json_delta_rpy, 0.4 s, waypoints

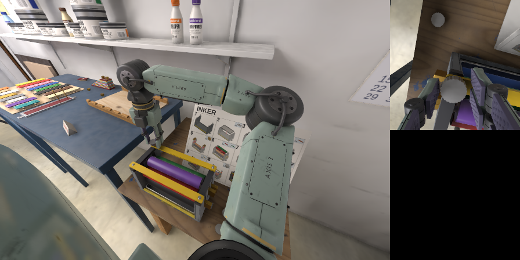R 454 377 1000, 0 0 -100, 35 -94 0, 37. Base. Head 32 39. Camera 228 45 1356, 65 41 -64, 53 -85 0

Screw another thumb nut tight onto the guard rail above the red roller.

{"arm": {"position": {"x": -0.4, "y": 0.6, "z": 1.8}, "rotation": {"roll": -0.1, "pitch": 0.0, "yaw": 0.0}, "grip": 0.37}, "base": {"forward": -0.1, "left": 0.1, "turn_left": 0.0}}
